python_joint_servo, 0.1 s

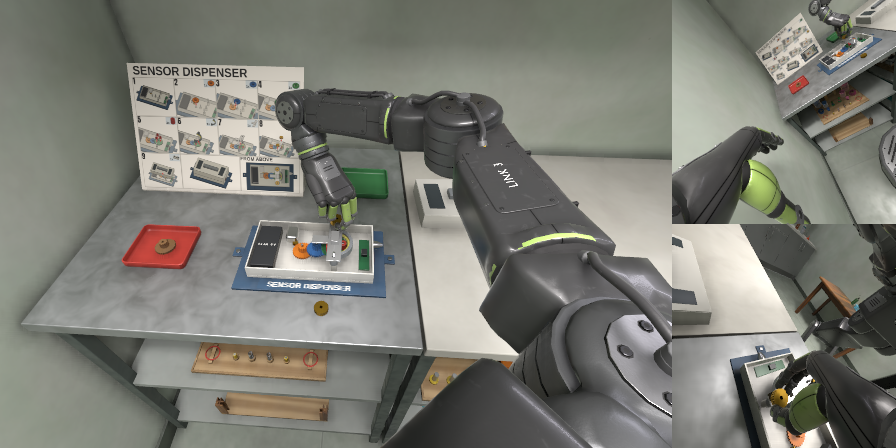R joints 89 39 -101 60 109 -114 -158, 476 -333 877, 1 1 -100, -100 1 -1, 19, tips 15 28 125, 24 62 125, 6 62 125, -10 43 58, -22 41 53. L joints -18 69 70 122 106 -107 -8, 268 415 1075, 0 0 -100, -85 53 0, 96, tips 15 12 123, 21 -106 124, 4 -106 125, -13 -107 122, -28 -104 102. Torso joints 373. Base. Head -36 45. Camera 88 -47 1344, 57 -41 -71, -59 -81 0
right.servo_j([1.556, 0.679, -1.757, 1.044, 1.897, -1.982, -2.750])
right.gripper.move(0.019)
right.move_thumb(0.015, 0.028, 0.125)
right.move_index(0.024, 0.062, 0.125)
right.move_middle(0.006, 0.062, 0.125)
right.move_ring(-0.010, 0.043, 0.058)
right.move_little(-0.022, 0.041, 0.053)
left.servo_j([-0.314, 1.196, 1.221, 2.130, 1.852, -1.862, -0.132])
left.gripper.move(0.096)
left.move_thumb(0.015, 0.012, 0.123)
left.move_index(0.021, -0.106, 0.124)
left.move_middle(0.004, -0.106, 0.125)
left.move_ring(-0.013, -0.107, 0.122)
left.move_little(-0.028, -0.104, 0.102)
torso.move(0.373)
base.move(0.000, 0.000, 0.000)
head.move(-0.628, 0.788)

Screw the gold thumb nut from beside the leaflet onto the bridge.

right.servo_j([1.554, 0.682, -1.754, 1.043, 1.902, -1.978, -2.742])
right.gripper.move(0.004)
right.move_thumb(0.014, 0.040, 0.122)
right.move_index(0.023, 0.060, 0.124)
right.move_middle(0.007, 0.058, 0.123)
right.move_ring(-0.010, 0.043, 0.057)
right.move_little(-0.021, 0.041, 0.052)
head.move(-0.625, 0.788)
